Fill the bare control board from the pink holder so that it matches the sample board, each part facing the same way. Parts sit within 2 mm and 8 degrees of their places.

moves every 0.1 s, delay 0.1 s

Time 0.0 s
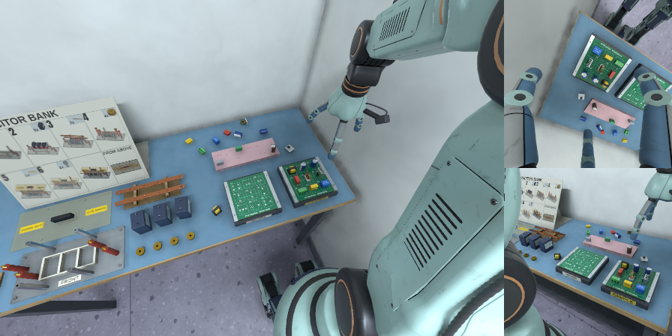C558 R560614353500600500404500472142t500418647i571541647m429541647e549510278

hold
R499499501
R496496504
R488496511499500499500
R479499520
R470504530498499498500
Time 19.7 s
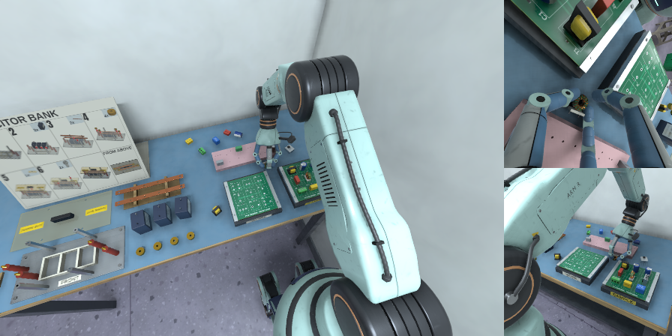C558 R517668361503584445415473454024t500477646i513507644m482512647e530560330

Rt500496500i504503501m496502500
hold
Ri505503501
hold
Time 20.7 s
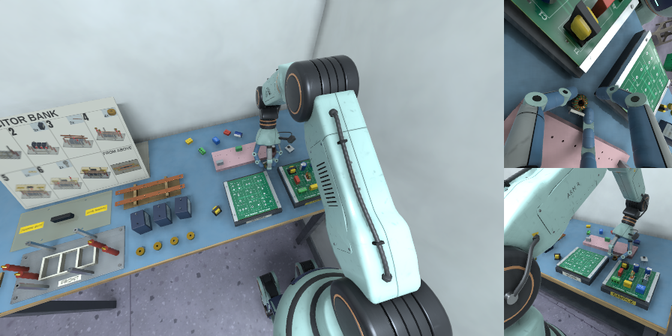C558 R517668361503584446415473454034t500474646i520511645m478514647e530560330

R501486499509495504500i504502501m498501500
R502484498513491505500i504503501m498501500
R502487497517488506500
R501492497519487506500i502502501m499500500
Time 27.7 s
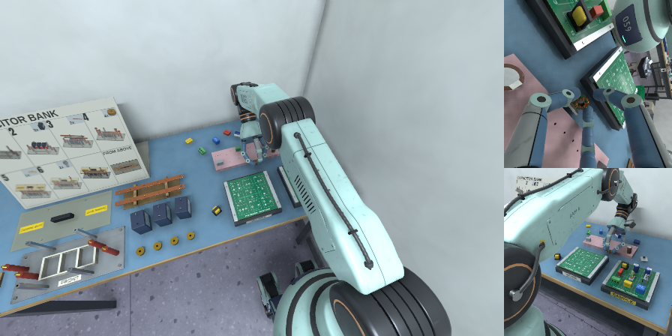C558 R507662363523564427427462443025t500478646i515509645m481511647e519585334

R499501503
R499500503
R499500502m504496498
R500499502
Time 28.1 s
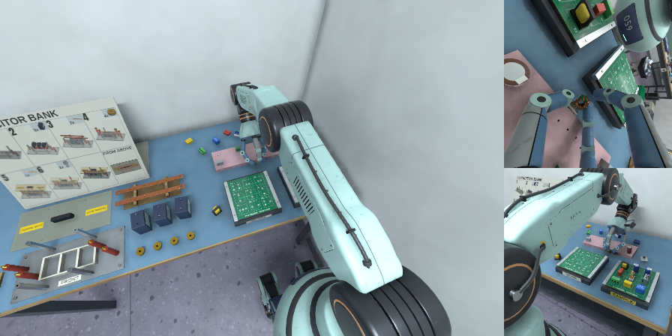C558 R507663364523564427427462443025t500478646i515509645m481511647e519588334

R500499502
R499499502t500503499
R499498503
R499498502505500502500
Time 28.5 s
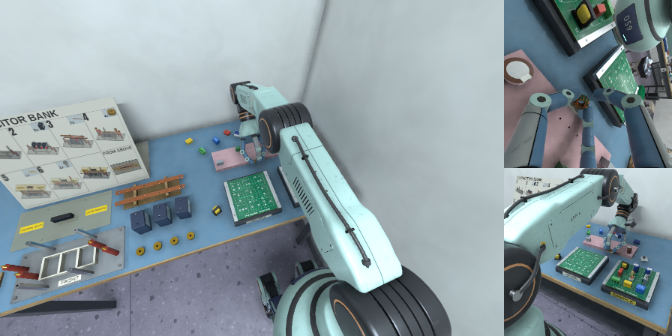C558 R507663365523564427427462443025t500478646i515509645m481511647e519589335

R500499500512500504500
R500498499515501505500
R500498499515501505500
R501498499515500504500
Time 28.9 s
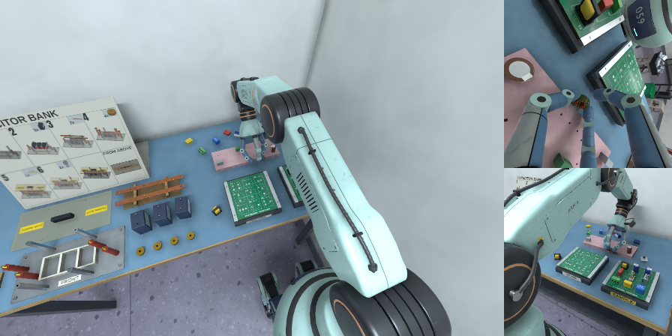C558 R506662365520575436428467439025t500478646i515509645m482512646e520575333

R500498499515500504500
R500498500515500505500
R501499500515500505500
R501500500515500505500
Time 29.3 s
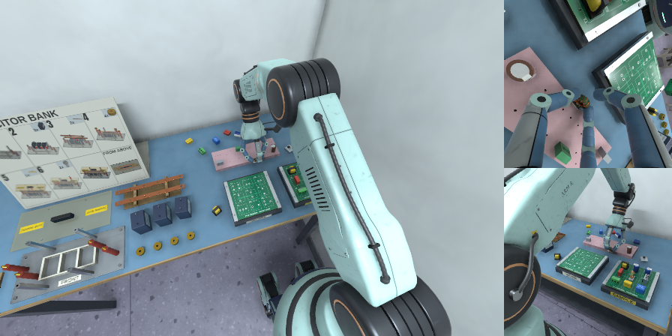C558 R506662365514588454430476433024t500478646i515509645m482512646e522558326

R500501499515500505500
R500502499514500504500
R500502500514500504500
R500502500515500505500
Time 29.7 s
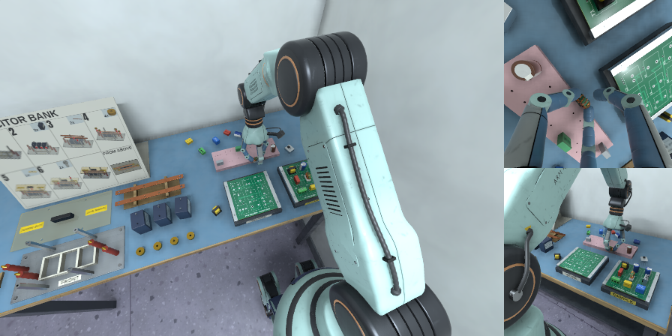C558 R506663366508596474432486428024t500479646i515509645m483512646e524546320

R500502499514500504500
R501501498509500503500
R501499498m501495499
R501498498
